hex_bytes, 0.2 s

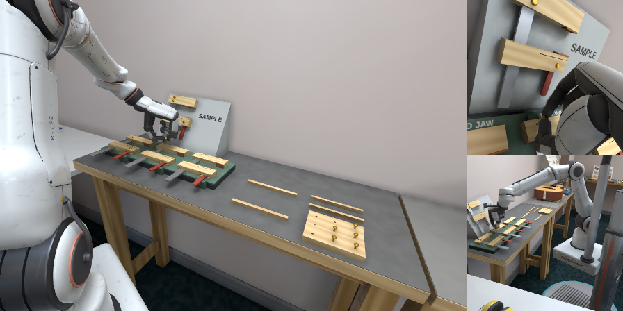R -242 338 819, 8 100 4, 90 -9 43, 0, tips 24 54 154, 26 80 156, 9 64 89, -14 61 79, -31 59 72. Base. Camera 392, 3 42 91, 100 -6 0

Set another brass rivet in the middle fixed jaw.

7F97FD80C800800800FFF800800800800800800800800800800800800800800800800800800
